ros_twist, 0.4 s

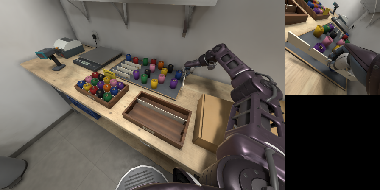R 551 -432 91, 7 6 -100, 71 70 9, 0, tips 13 35 104, 23 43 105, 6 45 105, -8 34 49, -18 34 44. Base. Camera 128 -25 459, 66 -18 -73, -27 -96 0

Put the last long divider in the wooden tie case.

twist: {linear: {x: -0.001, y: 0.000, z: 0.104}, angular: {x: 0.00, y: 0.00, z: 0.00}}
gripper: {position: 0.000}
thumb: {thumb_x: 0.000, thumb_y: 0.000, thumb_z: 0.000}
index: {index_x: 0.001, index_y: -0.003, index_z: 0.001}
middle: {middle_x: 0.000, middle_y: 0.000, middle_z: 0.000}
ring: {ring_x: 0.000, ring_y: 0.001, ring_z: -0.004}
little: {little_x: -0.001, little_y: 0.001, little_z: -0.002}
cmd_vel: {linear: {x: 0.000, y: 0.000}, angular: {z: 0.000}}
